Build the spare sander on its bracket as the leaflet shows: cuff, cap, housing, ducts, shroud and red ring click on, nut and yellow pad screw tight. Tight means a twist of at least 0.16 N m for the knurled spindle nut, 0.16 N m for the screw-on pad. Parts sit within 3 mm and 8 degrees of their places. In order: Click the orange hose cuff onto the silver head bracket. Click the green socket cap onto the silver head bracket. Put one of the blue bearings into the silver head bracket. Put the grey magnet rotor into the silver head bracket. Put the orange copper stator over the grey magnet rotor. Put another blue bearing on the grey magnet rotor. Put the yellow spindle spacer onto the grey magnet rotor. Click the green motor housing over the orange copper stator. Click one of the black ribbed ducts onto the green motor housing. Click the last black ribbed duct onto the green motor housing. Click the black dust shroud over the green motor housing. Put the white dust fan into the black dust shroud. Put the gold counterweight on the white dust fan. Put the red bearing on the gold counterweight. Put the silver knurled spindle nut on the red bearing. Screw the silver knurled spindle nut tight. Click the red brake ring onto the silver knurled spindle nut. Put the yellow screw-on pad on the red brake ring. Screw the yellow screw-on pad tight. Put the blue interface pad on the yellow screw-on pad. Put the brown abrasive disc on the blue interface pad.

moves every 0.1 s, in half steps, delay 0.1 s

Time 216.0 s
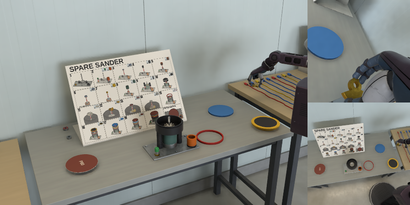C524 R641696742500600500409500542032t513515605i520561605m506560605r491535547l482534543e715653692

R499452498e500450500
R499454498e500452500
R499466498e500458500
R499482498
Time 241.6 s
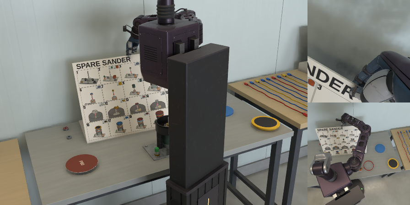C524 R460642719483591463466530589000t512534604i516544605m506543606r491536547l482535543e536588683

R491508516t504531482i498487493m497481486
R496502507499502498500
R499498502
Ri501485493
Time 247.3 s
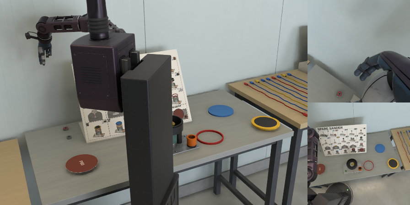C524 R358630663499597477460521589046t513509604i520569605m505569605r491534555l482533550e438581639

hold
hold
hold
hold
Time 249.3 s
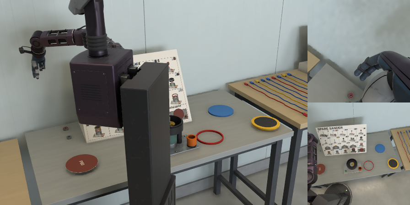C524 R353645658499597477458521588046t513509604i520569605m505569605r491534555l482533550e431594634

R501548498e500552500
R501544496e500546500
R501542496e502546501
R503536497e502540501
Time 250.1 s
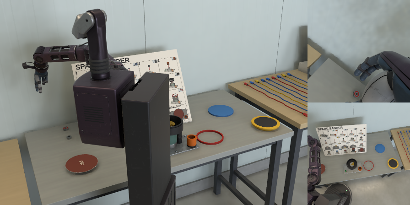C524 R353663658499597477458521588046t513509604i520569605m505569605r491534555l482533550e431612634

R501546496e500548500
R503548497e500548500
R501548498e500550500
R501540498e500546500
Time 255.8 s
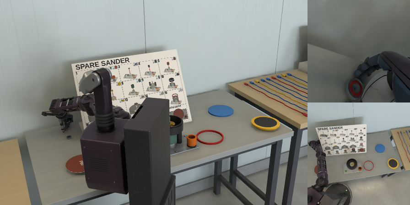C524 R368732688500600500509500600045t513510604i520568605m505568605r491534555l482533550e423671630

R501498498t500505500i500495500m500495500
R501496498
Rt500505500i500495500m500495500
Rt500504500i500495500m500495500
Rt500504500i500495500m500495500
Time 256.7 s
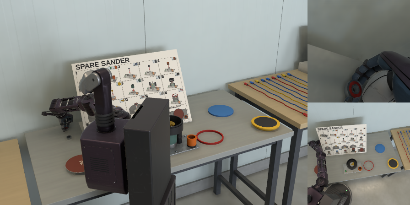C524 R368732688500600500509500600028t513518604i520558605m505558605r491534555l482533550e423671630

R503498497t500503499i500498499m500498499
Rt500509498i499497499m500496498r500500499l500500499
Rt501516496i499495498m500494497r500500497l501500498
Rt501516497m500494498
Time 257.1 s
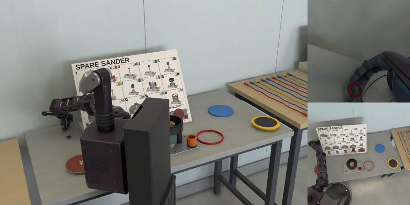C524 R369732688500600500509500600025t513518604i520555605m505556605r491534555l482533550e423671630

R500482494500498500500i499493498m500493498l501501498
R497454489500494500500r500500498l501500498
R491434471500482500500m500492497r500500498
R484428444500466500500r500500498l500500498
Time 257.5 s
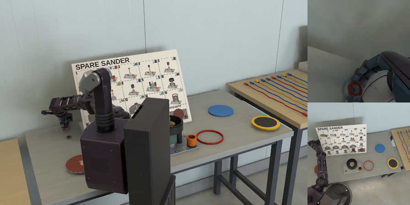C524 R368729688500600500508500600023t513520604i520555605m505557605r492534552l483533547e425669631

R478430423500452500500
R475432416500448500500r500500498l500500498e547460517
R474434414500446500500
R472434413498444499500
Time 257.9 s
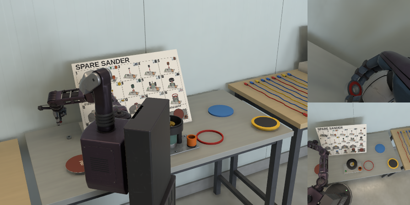C524 R364715675500600501480499598023t513520604i520555605m506557605r492534550l482533545e435661635

R473436416498446499500r500501498l500501499
R471434415498446499500
R473434416498446499500
R472434413498444499500
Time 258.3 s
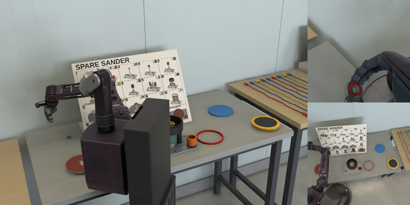C524 R359703659500600501446499584023t513520604i520555605m506556605r492534548l482534544e440656637

R473436416500446500500e499472496
R473436418500448500500
R476444427500456500500r500501499l500501499
R484460446498466499500
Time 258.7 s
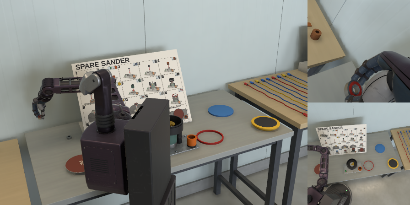C524 R353690642500600501419499558023t513520604i520555605m506556605r492534548l482534544e440651636

R490476468498480499500
hold
R500496494500498500500
hold
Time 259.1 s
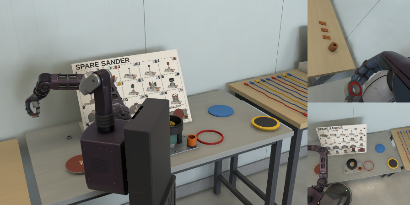C524 R350684635500600500410500544023t513520604i520555605m506556605r492535547l482535543e438649635

hold
hold
B495499497
B487498491
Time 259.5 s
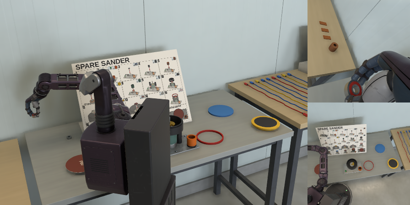C524 R350684635500600500410500544023t513520604i520555605m506556605r492535547l482535543e438649635

B476497483
B467496476
R507496498 B457495470
B450494465
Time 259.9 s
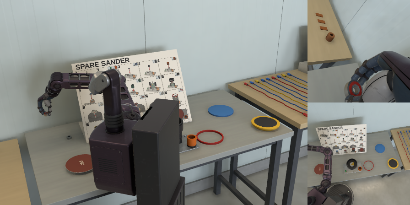C524 R367684639500600500413500549023t513520604i520555605m506556605r492535547l482535543e452649635

B442494460
B437493456
B432493452
B430493450
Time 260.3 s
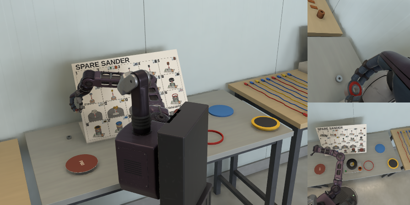C524 R406684646500600500419500559023t513520604i520555605m506556605r492535547l482535543e487649632

B428493449
B428492449
B428492450
B432493452
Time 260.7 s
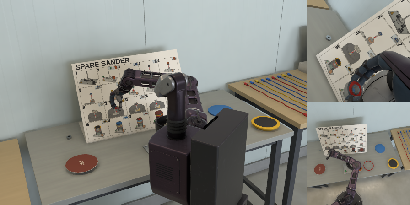C524 R455684647500600500428500570023t513520604i520555605m506556605r492535547l482535543e532649622

B437494455
B442494459
B448494464
B456495469
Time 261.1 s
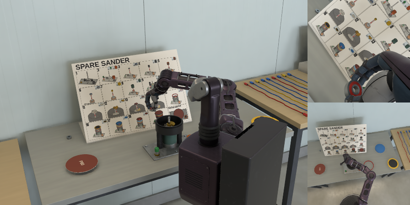C524 R496684642500600500438500578023t513520604i520555605m506556605r492535547l482535543e571649607

B466496476
B475497482
B485498489
hold
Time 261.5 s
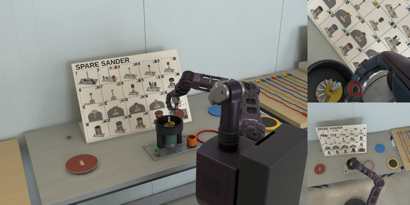C524 R518684638500600500443500582023t513520604i520555605m506556605r492535547l482535543e592649596

hold
hold
hold
hold
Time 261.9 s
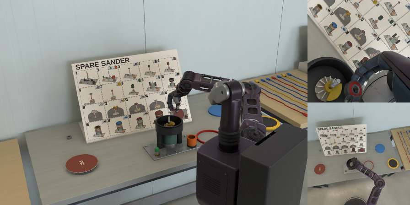C524 R518684638500600500443500582023t513520604i520555605m506556605r492535547l482535543e595649595

R495502496
R487506496
R476514496
R470520496502500501500
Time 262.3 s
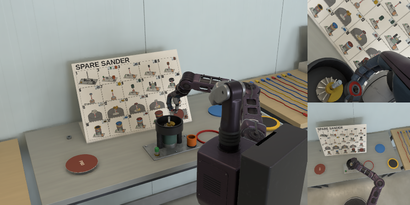C524 R517685638500600500443500582023t513520604i520555605m506556605r492535547l482535543e594650595

R472524496
R478522496502500501500
R489518495
R497516497
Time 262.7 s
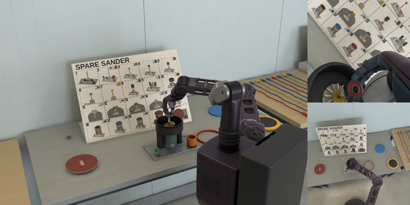C524 R512690638500600501443499582023t513520604i520555605m506556605r492535547l482535543e589651596

R501510498
R501508498t501515496i499494499m499493498r499501500
hold
hold
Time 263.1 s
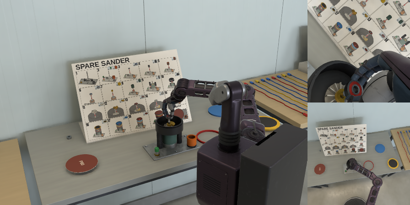C524 R512692638500600501443499582023t513520604i520555605m506557605r492535547l482535543e589652596

hold
R501512498
R499528498
R499536498
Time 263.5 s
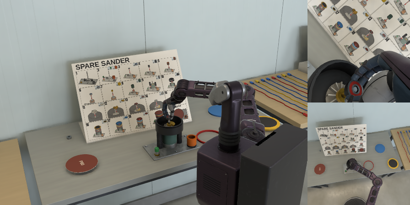C524 R512694638500600501443499582023t513520604i520556606m505557605r491536547l482535543e589652597

R501532496
R501522496
R501512498
R499506498
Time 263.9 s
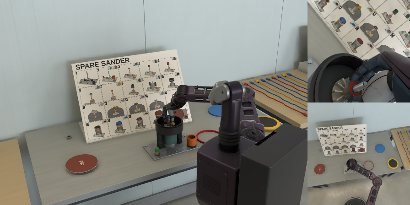C524 R512700638500600501443499582023t513520604i520556606m505557605r491536547l482535543e590655597

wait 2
Rt500507499i500496499m500496499
R501500498t500499500i500500501m500499500
Rt500498500i500502500m500502500
Rt500496500i500505500m500504500
Rt500491500i500513499m500510500r500500501l500500501
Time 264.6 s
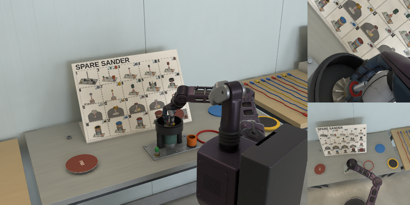C524 R512700638500600501443499582027t513518604i520557606m505558606r491536547l482535543e590655597

Rr500499504l501498502
Rt500496500i499507500r500499503l500498504
Ri499501500r500499505l500499503
Rr500500503l500500502
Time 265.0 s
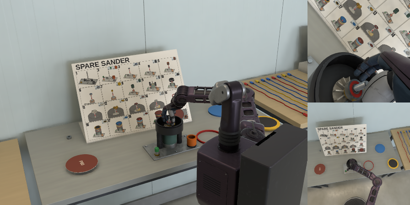C524 R512701638500600501443499582044t513511604i520568606m505567606r491535550l482533546e590655597

Rr500501503l500501503
Rr500500502
Rl501500501
R497484495l501500501
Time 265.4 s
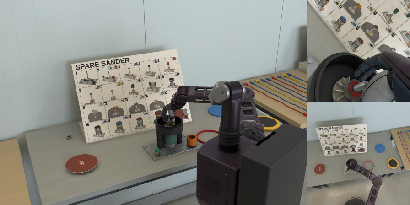C524 R512701638500600501443499582043t513512604i520568606m505568606r491535554l481534548e590655597

R493462494500502500500r500499501
R475448485500508500500l500500501e475474499
R447452473500516500500l500499501e446466500
R423458462500522500500e422462497
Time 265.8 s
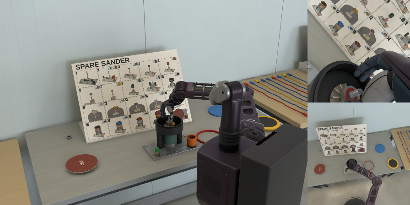C524 R509694636500600501446499584043t513512604i520568606m505568606r491534555l482534549e588653597

R414462460500526500500e408452489
R425468463500524500500e418446482
R443474472500518500500e433452480
R467484483500510500500e461470485
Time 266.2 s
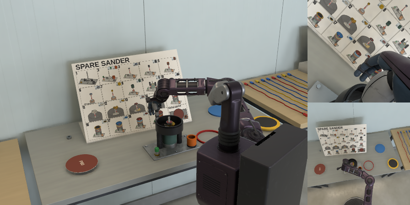C524 R494688630500600500459500591043t513512604i520568606m505568606r491534555l482533550e571644595

hold
R497498495
hold
hold
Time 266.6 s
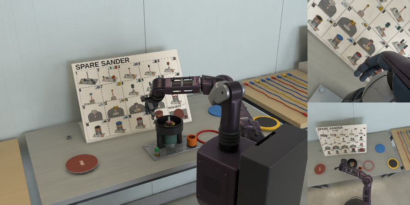C524 R490686628500600500463500593043t513512604i520568606m505568606r491534555l482533550e566640593

hold
B504503500
R501498498 B512507500
B521513500
B530519501
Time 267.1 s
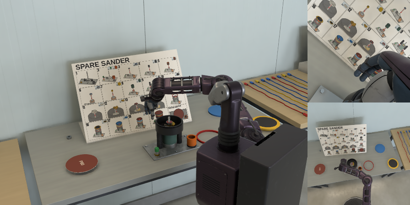C524 R490685628500600500463500593043t513512604i520568606m505568606r491534555l482533550e564640593

B537524501
B544528501
B550531501
B556534502
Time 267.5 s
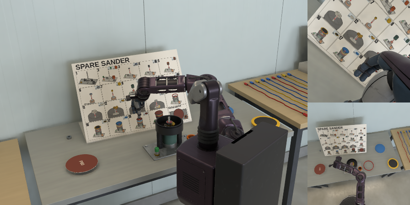C524 R471685632500600500463500593043t513512604i520568606m505568606r491534555l482533550e547640597

B558536502
B560538502
B561538501
B562539501
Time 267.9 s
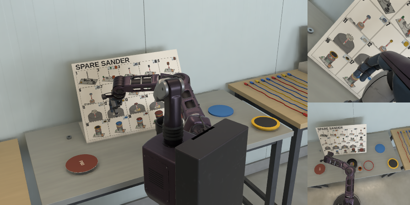C524 R443686638500600500462500593043t513512604i520568606m505568606r491534555l482533550e520640604

B559537501
B556535502
B552532502
B546529501
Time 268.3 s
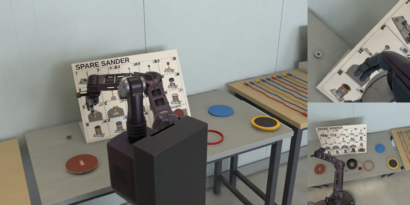C524 R414686644500600500462500593043t513512604i520568606m505568606r491534555l482533550e491640610

B540526500
B532521501
B525515501
B516509500
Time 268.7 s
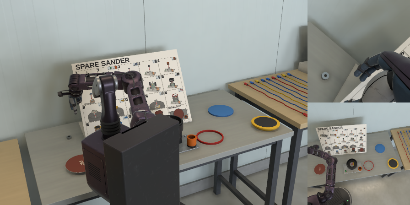C524 R394686648500600500462500592043t513512604i520568606m505568606r491534555l482533550e471640614

B507505500
hold
hold
hold
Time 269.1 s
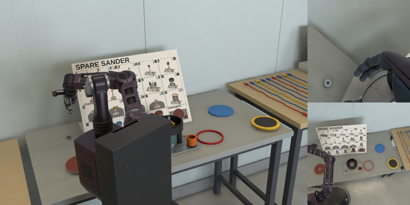C524 R389686649500600500462500592043t513512604i520568606m505568606r491534555l482533550e466640615

hold
hold
hold
hold
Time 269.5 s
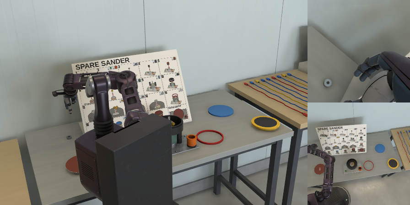C524 R389686649500600500462500592043t513512604i520568606m505568606r491534555l482533550e466640615

R496510499500504500500t500503500i500499500m500498500
R491526502500508500500t500508500i500496500m500496499r500500499l501500499
R484552506500514500500t500503500i500498500m500498500r501500500l501500500
R478572511500522500500t499499500r500500501
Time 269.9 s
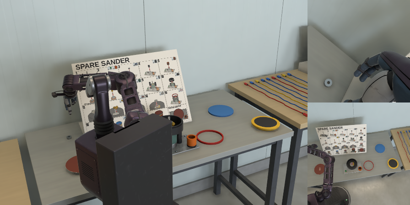C524 R389688649500600500464500593039t513514604i520566606m505566606r491534555l482533550e464641615

R474586512500526500500r500500501
R474590512502528501500
R476592512502526501500t500499500e443544488
R478588511502522501500e450546486
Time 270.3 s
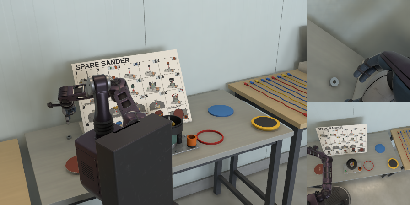C524 R384704652500600500480501598039t512514604i520565606m505566606r492534556l483533550e455649615

R486572505502514501500
R494554498
R501528498
hold
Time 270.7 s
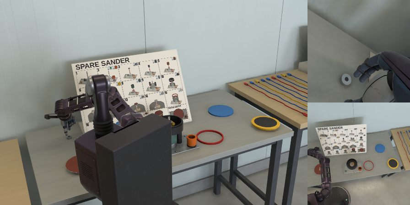C524 R381720654500600500491500600039t513513604i520565606m505566606r492534556l483533550e447658613

R501500498500500500500
hold
hold
R498504506
R495512517
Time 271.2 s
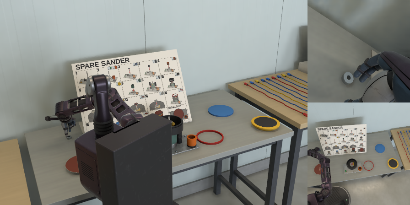C524 R381721654500600500491500600039t513513604i520565606m505566606r492534556l483533550e447659613

R493524533
R490534545
R492542537
R496542524
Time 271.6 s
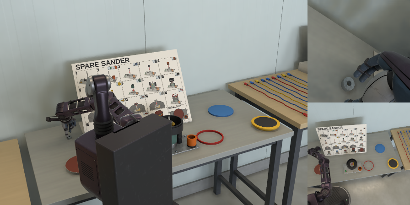C524 R380725660500600500491500600039t513513604i520565606m505566606r492534556l483533550e443664611

R497532510
R499520502
hold
Rm501500500
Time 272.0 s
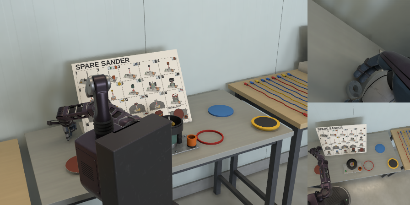C524 R379732664500600500491500600039t513513604i520565606m505565605r492534556l483533550e439670609

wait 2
R501500496t500505500i500495500m500495500
R501498496
Rt500505500i500494500m500495500
R501498498t500504500i500494500m500495500
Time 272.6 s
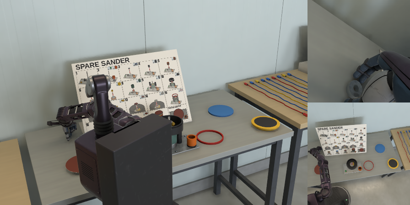C524 R379732664500600500491500600034t513516605i520562606m505562605r492534556l483533550e440670609

Rt500504500i500494500m500495500
Rt500504500i500494500m500495500
Rt500504500i500494500m500495500
Rt500505500i500493500m500495500
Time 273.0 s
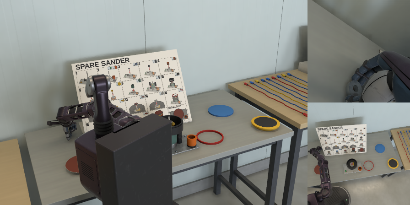C524 R379732664500600500491500600023t513520605i520556606m505557605r492534556l483533550e440670609

Rt500503499i500497499m500498499
Rt501509498i499496498m500497498r500500499l500500499
Rt501515496i499494497m500495497r500500497l500500498
Rt501517495i499493497m500494497
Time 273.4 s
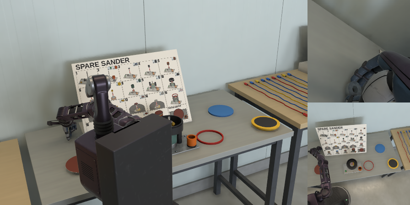C524 R379732664500600500491500600021t513520605i520554606m505555605r492534555l482533550e440670609

R501492496i499492498m499493498l501500498
R500470492500496500500i499491498r500500498l501500498
R502448486500488500500t502515496r500500498
R502446469500470500500r500500498l500500498
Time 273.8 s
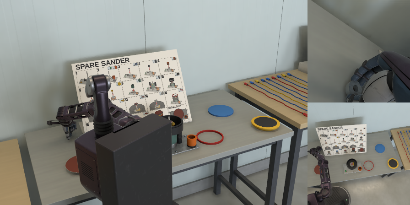C524 R379730663500600500490500600019t512523604i520554606m505554605r492534553l483533547e441668610

R505456452500454500500e562450530
R506464439500442500500r500500498l500500498e569452527
R505466435500440500500e566464522
R505468437500438500500e559476518
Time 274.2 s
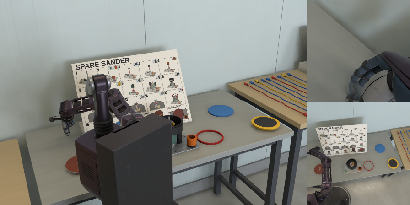C524 R380721656500600500464499593019t513522604i521554606m505554605r492533550l482533545e452659615

R504468439498438499500i498491497r500501498l500501499e555476513
R504468439498440499500
R505468437498440499500
R505468437500440500500
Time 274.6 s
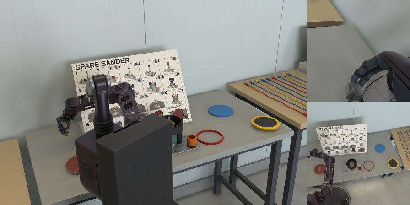C524 R381715644500600500429500570019t513522604i520554606m505554605r492534548l482534544e462654618

R504468439500440500500
R504468439498440499500
R505468437498438499500
R505468437500438500500
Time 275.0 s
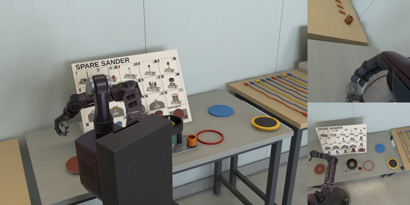C524 R382709632500600500407500536019t513522604i520554606m505554605r492534548l482534544e469652619

R504468439500440500500e510496501
R502468438498440499500
R502466438498440499500
R504468439498440499500
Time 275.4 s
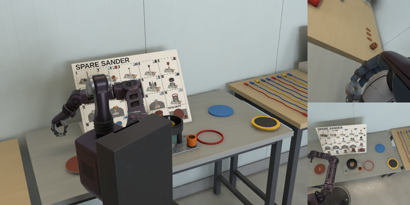C524 R383703620500600501400500495019t513522604i520554606m505554605r492534548l482534544e472652619

R504468439498440499500
R505468437498440499500
R503468437500440500500
R503470437500438500500e471496494
